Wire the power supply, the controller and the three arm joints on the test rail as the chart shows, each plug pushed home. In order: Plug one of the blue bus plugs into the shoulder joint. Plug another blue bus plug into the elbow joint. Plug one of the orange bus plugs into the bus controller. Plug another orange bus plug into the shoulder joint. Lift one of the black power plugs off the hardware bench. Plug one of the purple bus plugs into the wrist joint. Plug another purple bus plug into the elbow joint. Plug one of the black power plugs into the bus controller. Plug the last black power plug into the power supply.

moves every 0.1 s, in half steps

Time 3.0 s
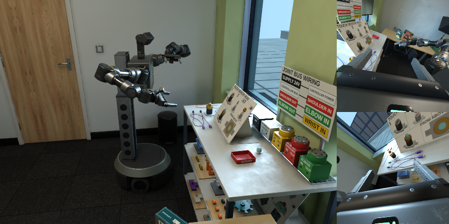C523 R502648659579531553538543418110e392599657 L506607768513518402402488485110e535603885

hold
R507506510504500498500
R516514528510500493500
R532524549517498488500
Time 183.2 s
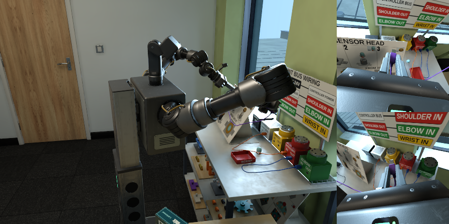C523 R622623541561557555567500426016e578560444 L597623624581557489486500401016e507572683

L499500503
hold
hold
hold
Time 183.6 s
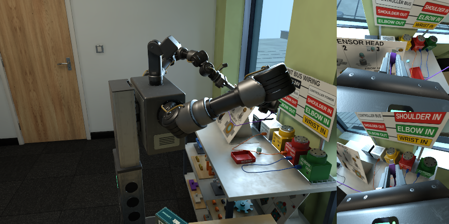C523 R623623541561557555567500426016e578560444 L597623624581557489486500401016e507572683

R502510495500502500500 L515504485500498500500
R503522492499504503500 L532510467501494502500
R508530488497506503500 L552516448501490502500
R509536485497508503500 L567522432501488502500
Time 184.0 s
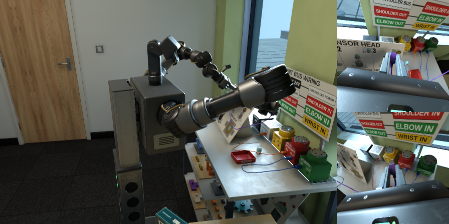C523 R623626540561559553565500424016e579561445 L602624619581558492490500401016e516570676

R510542483497508503500 L573524426501486502500
R508548483498510505500 L574524425501486502500e594486395
R509552481498512505500 L574524425499484503500
R509554481498512505500 L574524425499484503500
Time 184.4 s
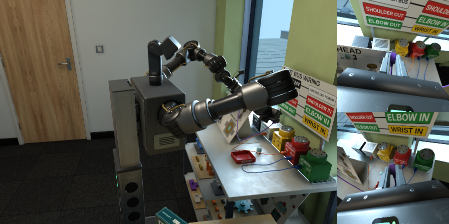C523 R625636536563562548560501420016e582565447 L618630604580560500500500400016e535568656

R511556480496512506500 L572530424501486502500
R510556478496512506500e522538506 L569538427501488502500
R510556478496512506500 L561556439501488502500
R510556478496512506500 L549572453501490502500
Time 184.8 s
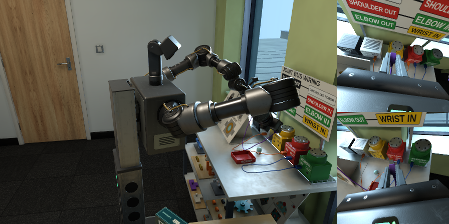C523 R627646532564565541553502415016e586572448 L631636591579561506508500400016e550573635

R511556480495510504500 L532588469500494500500
R510556483495512504500 L519596483e527562471
R509556481496512506500e516538506 L507602497
R509556481496512506500e516546502 L503602501500500500500
